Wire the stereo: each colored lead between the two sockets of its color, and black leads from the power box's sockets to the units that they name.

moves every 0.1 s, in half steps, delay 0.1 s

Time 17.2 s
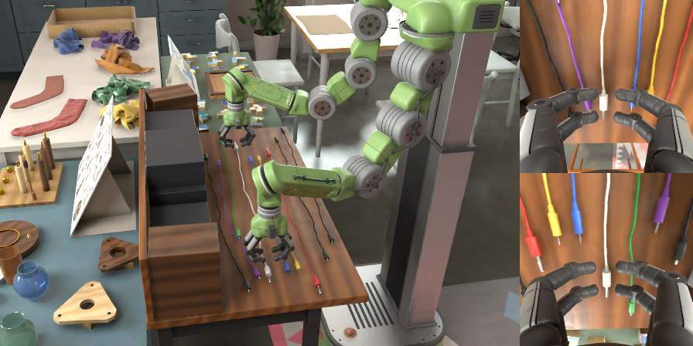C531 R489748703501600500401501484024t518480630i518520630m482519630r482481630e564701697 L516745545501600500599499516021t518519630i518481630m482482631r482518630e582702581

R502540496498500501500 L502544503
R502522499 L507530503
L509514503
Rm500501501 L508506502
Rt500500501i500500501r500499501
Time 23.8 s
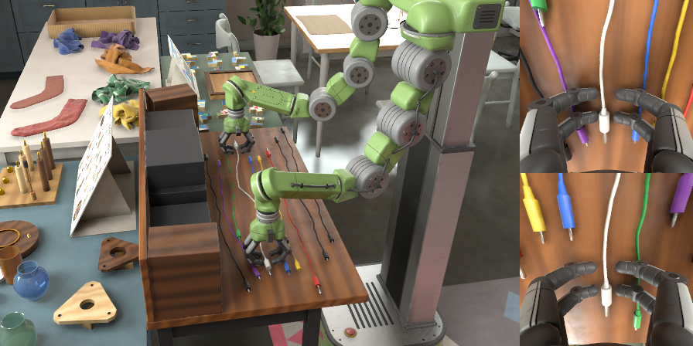C531 R488753706500600500401500484021t518481631i518519630m482519630r482481630e564702698 L515753553500600500599500516019t518517631i518482631m482482631r482517631e584704585

Rt500503500i500495500m500495500r500505500 L501504502500504500500t500496500i500505500m500505500r500495500
Rt500503500i500495500m500495500r500505500 Lt500497500i500505500m500502500r500498500
Rt500503500i500495500r500505500 Lt500497500i500505500m500500499r500500499
R503504501t500503500i500495500m500501500r500499500 Lt500497500i500505500
R503504501t500504500i500495500m500501500 Lt500496500i500505500
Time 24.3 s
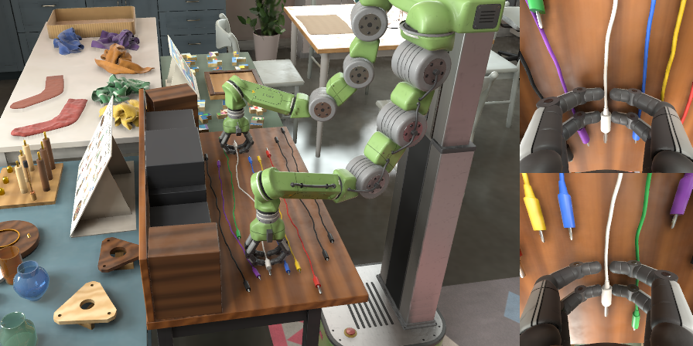C531 R488753706500600500402500482007t518487631i518511630m482514631r482486631e564702698 L515753553500600500599500514004t518510631i518491631m482485630r482514630e584704585

Rt500504500i500495500 Lt500496500i500505500
Rt500504500i500495500 L502504499t500496500i500505500
Rt500504500i500495500 Lt500496499i500506499
Rt500504500i500495500 Lt500500499i500502499
Rt500504500i500497500 Lt500494495i500511493m500509495r500491495
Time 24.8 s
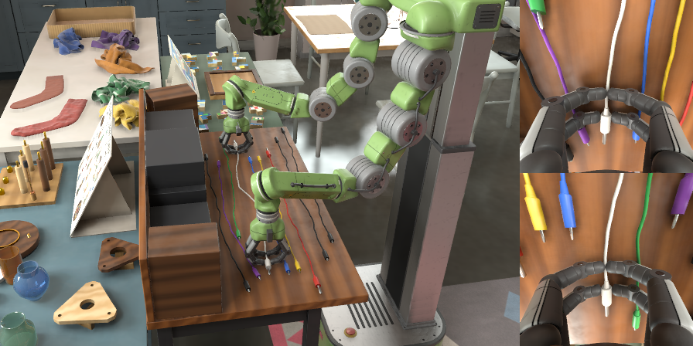C531 R488753706500600499402500482000t518491631i518507631m482515631r482485630e564702698 L515753553500600500599500514000t518508632i518493632m482485630r482514630e584704585

Rt500505496i500491494m500491496r500509496 Lt500488491i500519487m500518490r500482490
Rt500511491i500482487m500482490r500518490 Lt500484488i500524481m500523485r500477485
Rt500516487i500476480m500477484r500523484 Li500523482m500521486r500479486
Rt500515489i500476482m500478485r500522485 Lm500521487
Rm500479486r500522486
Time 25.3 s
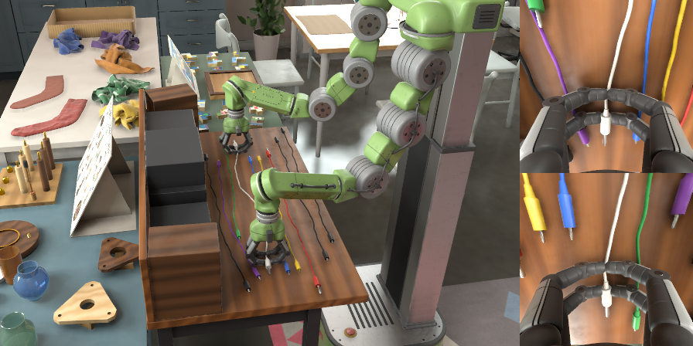C531 R488753706500600499402500482000t518493630i518505630m482512629r482487629e564702698 L515753553500600500599500514000t519507630i518495630m482488629r482512629e584704585

hold
R503500501 L501500502
R500486500 L501488502
R500468500500498500500 L500472500
R501444494500494500500 L501458497
R502424489500488500500e489468498 L502452499500502500500e489494495
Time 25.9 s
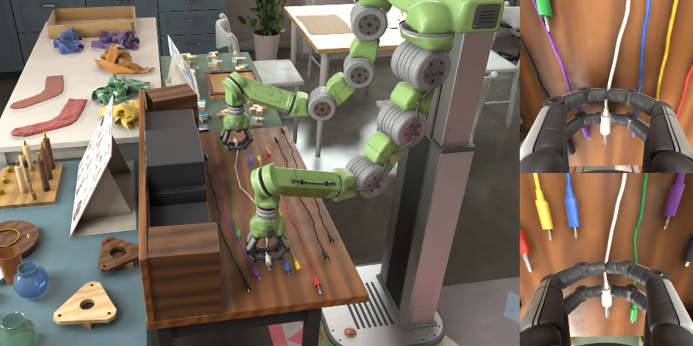C531 R488746705500600500402500480000t518493630i518505630m482512629r482488629e564700698 L515747553500600500599500514000t519507630i518495630m482488629r482512629e584703584

R503412479498478501500e489476498 L501452497500516500500e486484493
R504412466498468501500 L501456497500530500500
R504438442498464501500 L499460496500536500500
R506470416499464498500 L499464496502538499500
R507490403499462498500 L500462493500538500500
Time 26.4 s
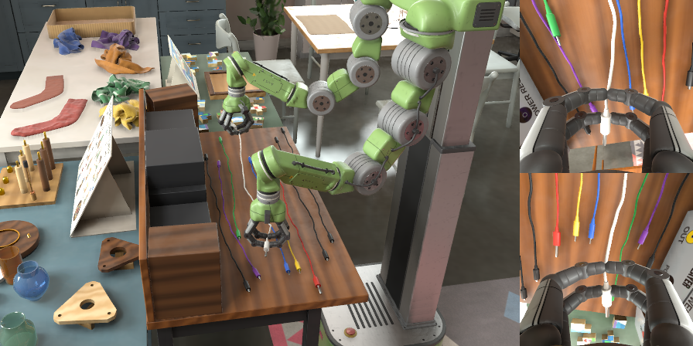C531 R489728693499600499411499454000t518493630i518505630m482512629r482488629e562694694 L515735552500600500599500488000t519507630i518495630m482488629r482512629e581699583

R508498401498462501500 L499464488500540500500
R509502400497464502500 L498472479500540500500
R509502400497464502500 L497480471499540498500
R509502400497462499500 L497488463499538498500
R509504400497462499500 L495496460500538500500r500479487
